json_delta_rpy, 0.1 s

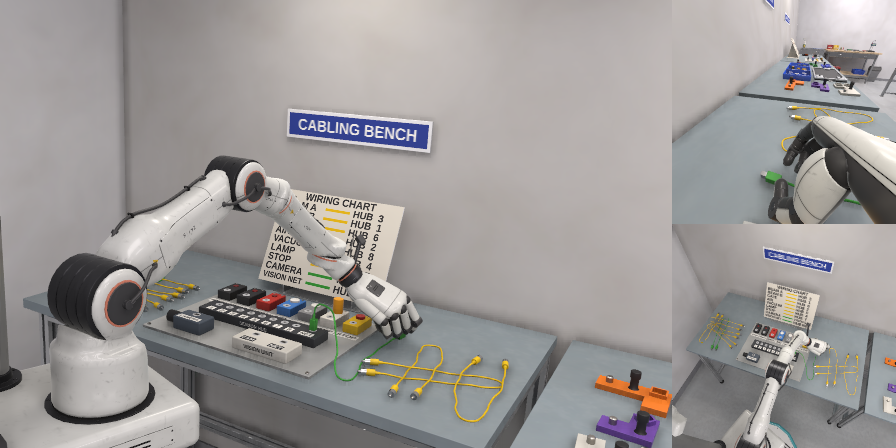R 889 84 30, 51 10 -86, 18 -98 -1, 12, tips 24 43 155, 25 91 157, 9 62 106, -14 57 94, -30 55 85. Base. Camera -343 -965 671, 67 71 -22, 73 -68 6

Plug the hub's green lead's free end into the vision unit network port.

{"arm": {"index": {"index_x": 0.1, "index_y": -0.9, "index_z": 0.1}}}
